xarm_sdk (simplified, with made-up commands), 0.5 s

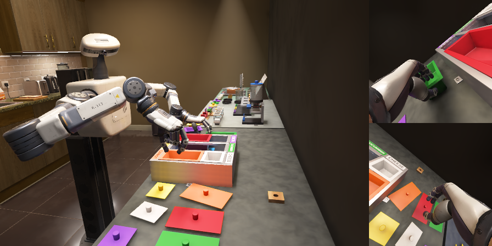R 520 -361 993, 0 0 -100, 100 1 0, 30, tips 15 24 124, 24 69 125, 6 69 125, -10 40 66, -21 39 60. L 518 211 844, 46 -7 -88, -87 12 -47, 29, tips 16 -25 125, 21 -69 125, 4 -69 125, -12 -69 121, -27 -71 109. Base. Camera 760 -1043 1282, -26 92 -27, 96 26 -6
right.set_servo_cartesian([519.7, -360.9, 992.6, 179.8, -0.2, 90.4])
right.set_gripper_position(262)
right.move_thumb(14.9, 24.3, 124.4)
right.move_index(23.8, 68.8, 125.2)
right.move_middle(6.4, 69.0, 125.4)
right.move_ring(-9.7, 40.3, 65.6)
right.move_little(-21.3, 38.8, 59.7)
left.set_servo_cartesian([518.0, 210.6, 843.6, -152.1, -0.2, -98.2])
left.set_gripper_position(254)
left.move_thumb(15.5, -25.4, 124.5)
left.move_index(20.6, -68.7, 125.3)
left.move_middle(3.9, -69.3, 124.9)
left.move_ring(-12.1, -69.1, 121.3)
left.move_little(-27.5, -71.2, 109.0)
base.move(0.0, 0.0, 0.0)

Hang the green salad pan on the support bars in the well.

right.set_servo_cartesian([519.8, -360.8, 992.7, 179.8, -0.1, 90.3])
right.move_thumb(15.1, 24.4, 124.4)
right.move_index(23.3, 68.4, 125.2)
right.move_ring(-9.8, 40.2, 65.6)
right.move_little(-21.1, 38.8, 59.8)
left.set_servo_cartesian([522.3, 211.7, 814.4, -152.0, -0.3, -98.2])
left.set_gripper_position(112)
left.move_thumb(15.0, -34.2, 124.6)
left.move_index(20.6, -59.1, 125.4)
left.move_middle(3.9, -61.6, 125.0)
left.move_ring(-12.1, -61.5, 121.3)
left.move_little(-27.6, -61.5, 109.0)
base.move(0.0, 0.1, 0.0)
